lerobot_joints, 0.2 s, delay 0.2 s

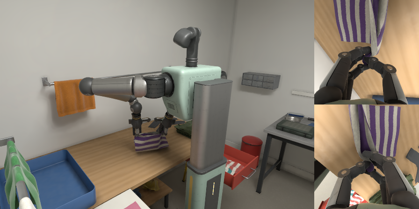R joints 8 21 -65 133 -2 -106 90, 307 3 931, 33 7 -94, 89 -36 29, 0, tips 0 0 140, 23 0 143, 0 15 148, -23 -6 141. L joints 91 52 -118 138 -56 -35 138, 386 174 944, 28 -16 -95, -84 43 -32, 0, tips 0 2 141, 23 1 142, 0 -13 147, -23 6 140. Torso joints 835. Base. Camera -720 741 1550, 79 -53 -30, -55 -83 1
{"right_j1.pos": 7.9, "right_j2.pos": 21.3, "right_j3.pos": -65.4, "right_j4.pos": 133.3, "right_j5.pos": -2.1, "right_j6.pos": -105.6, "right_j7.pos": 90.1, "right_grip.pos": 0, "right_thumb_x.pos": 0.0, "right_thumb_y.pos": 0.3, "right_thumb_z.pos": 140.1, "right_index_x.pos": 23.0, "right_index_y.pos": -0.3, "right_index_z.pos": 142.6, "right_middle_x.pos": 0.0, "right_middle_y.pos": 14.9, "right_middle_z.pos": 147.6, "right_ring_x.pos": -23.0, "right_ring_y.pos": -5.5, "right_ring_z.pos": 140.6, "left_j1.pos": 90.6, "left_j2.pos": 52.2, "left_j3.pos": -118.5, "left_j4.pos": 137.5, "left_j5.pos": -56.2, "left_j6.pos": -34.6, "left_j7.pos": 138.4, "left_grip.pos": 0, "left_thumb_x.pos": 0.0, "left_thumb_y.pos": 2.1, "left_thumb_z.pos": 141.1, "left_index_x.pos": 23.0, "left_index_y.pos": 1.4, "left_index_z.pos": 142.4, "left_middle_x.pos": 0.0, "left_middle_y.pos": -13.2, "left_middle_z.pos": 147.4, "left_ring_x.pos": -23.0, "left_ring_y.pos": 6.2, "left_ring_z.pos": 140.0, "t1.pos": 835.2, "forward.pos": 0.0, "left.pos": 0.0, "turn_left.pos": 0.0}

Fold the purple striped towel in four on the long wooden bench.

{"right_j1.pos": 6.6, "right_j2.pos": 20.5, "right_j3.pos": -67.5, "right_j4.pos": 130.7, "right_j5.pos": -2.0, "right_j6.pos": -104.7, "right_j7.pos": 92.0, "right_grip.pos": 0, "right_thumb_x.pos": 0.0, "right_thumb_y.pos": 15.9, "right_thumb_z.pos": 129.6, "right_index_x.pos": 23.0, "right_index_y.pos": -6.0, "right_index_z.pos": 139.7, "right_middle_x.pos": 0.0, "right_middle_y.pos": -5.7, "right_middle_z.pos": 139.4, "right_ring_x.pos": -23.0, "right_ring_y.pos": -4.9, "right_ring_z.pos": 140.2, "left_j1.pos": 87.8, "left_j2.pos": 53.2, "left_j3.pos": -119.9, "left_j4.pos": 137.0, "left_j5.pos": -55.3, "left_j6.pos": -35.1, "left_j7.pos": 136.6, "left_grip.pos": 0, "left_thumb_x.pos": 0.0, "left_thumb_y.pos": -15.5, "left_thumb_z.pos": 129.3, "left_index_x.pos": 23.0, "left_index_y.pos": 6.3, "left_index_z.pos": 139.9, "left_middle_x.pos": 0.0, "left_middle_y.pos": 7.6, "left_middle_z.pos": 138.8, "left_ring_x.pos": -23.0, "left_ring_y.pos": 5.9, "left_ring_z.pos": 140.0, "t1.pos": 835.1, "forward.pos": 0.0, "left.pos": 0.1, "turn_left.pos": 0.0}
